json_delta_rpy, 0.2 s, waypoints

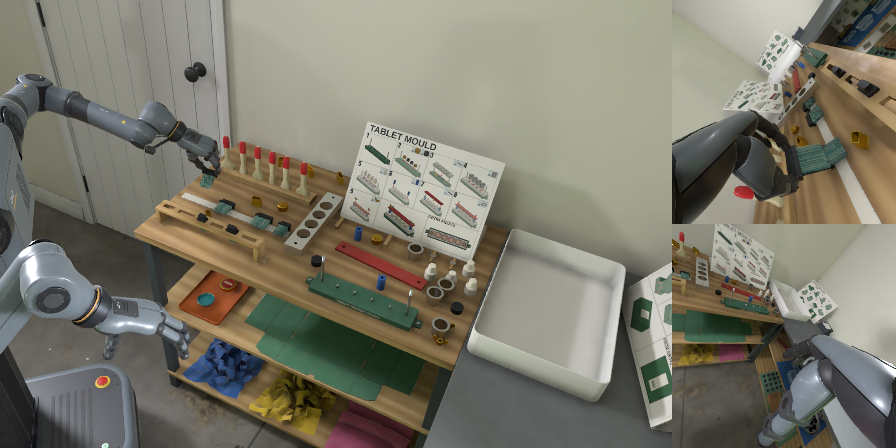R 355 -492 336, 0 0 -100, 100 0 0, 96, tips 17 -13 122, 29 106 123, 6 107 125, -18 107 121. L 582 293 126, 32 13 -94, -80 57 -20, 20, tips 15 -20 124, 25 -68 125, 6 -44 64, -13 -41 57. Base. Camera 414 -1166 1161, 28 71 -65, 95 -32 7

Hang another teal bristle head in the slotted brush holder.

{"right": {"position": {"x": 0.0, "y": -0.3, "z": 0.0}}, "left": {"position": {"x": 2.4, "y": -48.1, "z": 27.6}, "rotation": {"roll": 8.2, "pitch": -11.8, "yaw": 1.2}, "grip": 0.05, "thumb": {"thumb_x": 3.0, "thumb_y": -19.0, "thumb_z": -4.0}, "index": {"index_x": -2.0, "index_y": 18.0, "index_z": -6.0}, "middle": {"middle_x": 0.0, "middle_y": -1.0, "middle_z": -1.1}, "ring": {"ring_x": 0.0, "ring_y": -1.0, "ring_z": -1.0}}}
